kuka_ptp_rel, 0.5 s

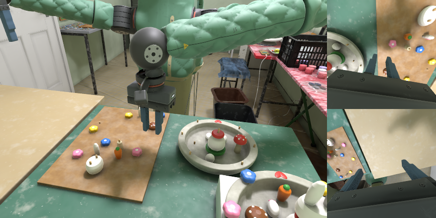R joints 114 52 -94 101 -73 102 -131, 755 -302 296, 0 0 -100, 0 -100 0, 110. L joints 108 39 -109 105 101 -80 53, 765 137 85, 0 1 -100, -16 -99 -1, 26. Torso joints 485. Camera 1185 274 406, -83 -21 -51, -25 97 1

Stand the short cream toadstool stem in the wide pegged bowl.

R: PTP_REL {A1 0.08, A2 -0.08, A3 0.03, A4 0.08, A5 0.03, A6 0.06, A7 0.15}
L: PTP_REL {A1 -1.87, A2 -8.73, A3 -0.05, A4 -5.28, A5 0.63, A6 1.97, A7 11.27}
